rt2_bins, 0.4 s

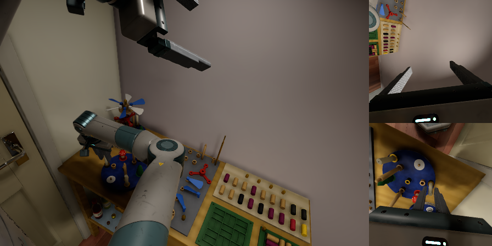R 469 314 884, 21 11 -97, -44 90 0, 25. L 518 -38 1504, 87 -20 -44, 46 65 61, 128. Base. Camera 163 -259 1610, 66 40 -63, 60 -79 12

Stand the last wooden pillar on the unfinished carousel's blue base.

0 128 128 145 128 128 128 206 128 128 128 128 128 128 0 128 128 128
